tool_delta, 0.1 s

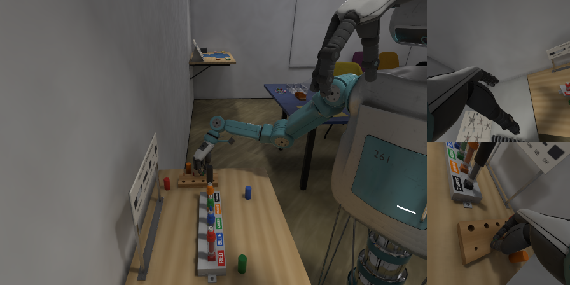R -52 627 1015, 0 100 0, -76 0 -65, 0, tips 15 39 124, 16 55 125, 7 44 66. L 189 82 382, 0 100 0, 85 0 53, 96, tips 15 12 123, 21 -106 124, 4 -106 125. Base. Camera 1465, 0 43 90, 100 1 0

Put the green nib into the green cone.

R500500489t501506498i501495498m500500499 B500500500
